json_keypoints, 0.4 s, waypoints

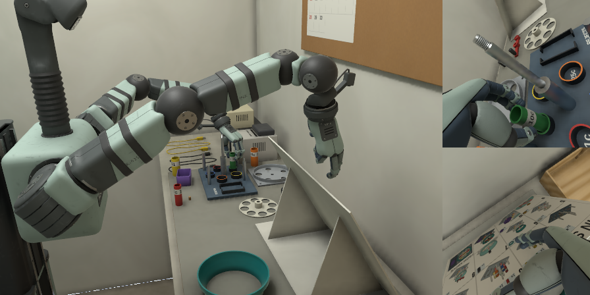R 633 -161 301, 8 72 -69, 19 -69 -70, 81, tips 13 -11 103, 20 89 104, 5 90 105, -8 34 55. L 542 405 87, 2 -4 -100, -61 79 -4, 28, tips 12 -19 104, 21 -60 105, 5 -59 105, -8 -36 47. Base. Camera 285 -908 620, 15 93 -35, 98 -18 -5
{"right": {"points": [622.6, -247.4, 383.6, 623.0, -126.1, 336.4, 642.1, -195.4, 266.0], "thumb": [12.6, -10.6, 103.2], "index": [19.9, 88.9, 104.3], "middle": [5.2, 89.6, 105.3], "ring": [-8.2, 34.0, 55.3]}, "left": {"points": [539.6, 409.7, 206.9, 527.1, 424.2, 86.0, 556.6, 386.3, 88.0], "thumb": [12.5, -18.7, 104.4], "index": [20.6, -59.9, 105.3], "middle": [5.0, -58.7, 104.7], "ring": [-8.4, -36.2, 47.4]}, "base": [0.0, 0.0, 0.000]}

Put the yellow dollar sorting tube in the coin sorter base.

{"right": {"points": [622.6, -247.5, 383.7, 622.9, -126.2, 336.5, 642.0, -195.4, 266.0], "thumb": [12.5, -10.3, 103.3], "middle": [5.3, 89.6, 105.3], "ring": [-7.9, 33.4, 55.5]}, "left": {"points": [539.6, 409.7, 207.1, 521.0, 432.2, 85.8, 563.0, 378.3, 88.6], "thumb": [12.5, -8.7, 104.4], "index": [19.6, -69.9, 105.3], "middle": [5.0, -69.7, 104.7], "ring": [-8.3, -34.5, 54.4]}, "base": [-0.2, -0.2, 0.000]}
